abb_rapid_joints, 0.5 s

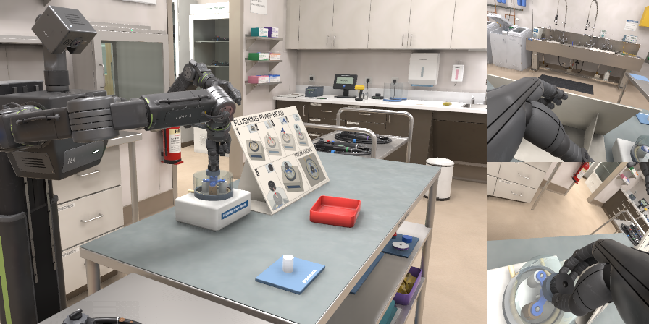R joints 100 22 -94 75 131 -72 -59, 524 2 1053, -1 0 -100, -30 95 0, 23, tips 13 22 104, 20 58 105, 5 57 104, -9 35 48, -18 35 42. L joints 8 75 28 122 95 -62 59, 456 302 1199, 26 -75 -61, -96 -23 -14, 81, tips 13 10 103, 18 -89 104, 3 -89 105, -11 -90 102, -24 -88 86. Torso joints 703. Base. Camera 898 -1101 1345, -25 94 -24, 97 26 1
T_ROB_R: MoveAbsJ [100.5,22.4,-94.0,74.7,130.6,-72.2,-59.4], vmax, fine, tool0;
T_ROB_R: g_MoveTo 23.3;
T_ROB_R: Set_thumb [12.5,21.5,104.3];
T_ROB_R: Set_index [20.2,57.7,105.1];
T_ROB_R: Set_middle [4.7,57.1,104.5];
T_ROB_R: Set_ring [-8.6,34.9,47.6];
T_ROB_R: Set_little [-18.1,34.8,42.5];
T_ROB_L: MoveAbsJ [8.0,75.1,28.4,121.9,95.3,-62.4,59.5], vmax, fine, tool0;
T_ROB_L: g_MoveTo 80.6;
T_ROB_L: Set_thumb [12.6,10.3,103.3];
T_ROB_L: Set_index [17.8,-89.0,104.3];
T_ROB_L: Set_middle [3.3,-89.5,105.3];
T_ROB_L: Set_ring [-10.6,-90.1,102.1];
T_ROB_L: Set_little [-23.7,-87.9,85.8];
Set_torso [702.6];
Set_base [0.0,0.0,0.0];

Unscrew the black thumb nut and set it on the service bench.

T_ROB_R: MoveAbsJ [114.8,28.5,-111.0,96.0,114.9,-43.0,-6.5], vmax, fine, tool0;
T_ROB_R: g_MoveTo 33.8;
T_ROB_R: Set_thumb [12.1,14.4,104.4];
T_ROB_R: Set_index [20.4,64.3,105.2];
T_ROB_R: Set_middle [4.7,64.1,104.7];
T_ROB_R: Set_ring [-8.1,34.0,49.0];
T_ROB_R: Set_little [-17.7,34.4,42.8];
T_ROB_L: MoveAbsJ [7.9,74.9,28.5,121.9,95.3,-62.5,59.3], vmax, fine, tool0;
Set_base [0.2,-0.1,0.0];
